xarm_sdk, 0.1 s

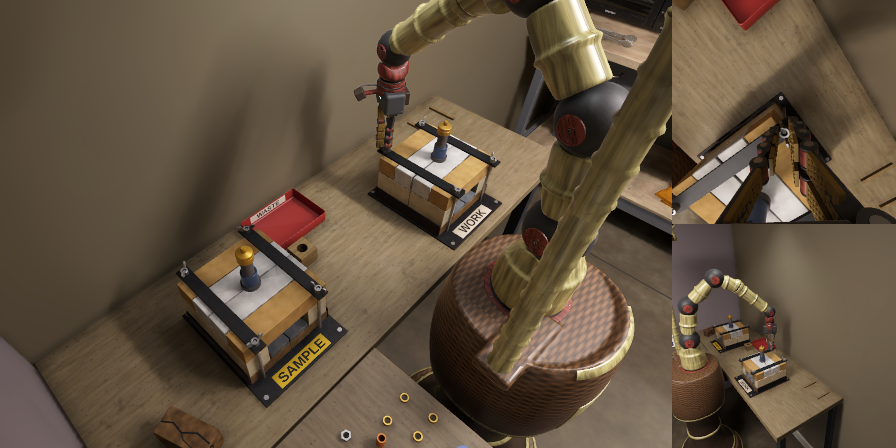R 558 -102 183, 0 0 -100, 86 -51 0, 13. Base. Camera -110 685 981, 50 -45 -74, -67 -74 0
arm.set_servo_cartesian([558.0, -101.9, 182.7, -179.9, 0.3, 59.6])
arm.set_gripper_position(85)
base.move(0.0, 0.0, 0.0)

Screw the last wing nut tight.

arm.set_servo_cartesian([559.1, -101.9, 183.1, -180.3, -0.2, 28.1])
arm.set_gripper_position(266)
base.move(0.1, 0.0, 0.0)
